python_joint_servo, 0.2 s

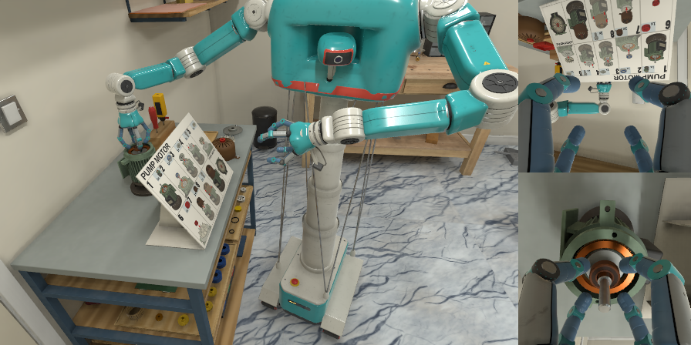R joints 18 56 -5 71 55 -92 -72, 413 -596 1013, 1 0 -100, 44 90 0, 45, tips 0 -29 123, 29 0 123, 0 30 123, -30 0 123. L joints 60 37 -76 98 -67 22 83, 415 -54 1131, 1 -91 -42, 71 30 -63, 70, tips 0 42 123, 42 0 123, 0 -42 123, -42 0 123. Torso joints 672. Base. Camera 1059 257 1528, -73 -40 -56, -46 89 -3
right.servo_j([0.307, 0.972, -0.081, 1.237, 0.963, -1.598, -1.259])
right.gripper.move(0.045)
right.move_thumb(0.000, -0.029, 0.123)
right.move_index(0.029, 0.000, 0.123)
right.move_middle(0.000, 0.030, 0.123)
right.move_ring(-0.030, 0.000, 0.123)
left.servo_j([1.051, 0.651, -1.330, 1.708, -1.164, 0.380, 1.457])
left.gripper.move(0.070)
left.move_thumb(0.000, 0.042, 0.123)
left.move_index(0.042, 0.000, 0.123)
left.move_middle(0.000, -0.042, 0.123)
left.move_ring(-0.042, 0.000, 0.123)
torso.move(0.672)
base.move(0.000, 0.000, 0.000)

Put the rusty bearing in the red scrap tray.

right.servo_j([0.302, 0.957, -0.088, 1.221, 0.952, -1.571, -1.265])
right.gripper.move(0.034)
right.move_thumb(0.000, -0.024, 0.123)
right.move_index(0.023, 0.000, 0.123)
right.move_middle(0.000, 0.025, 0.123)
right.move_ring(-0.025, 0.000, 0.123)
left.move_middle(0.000, -0.042, 0.124)
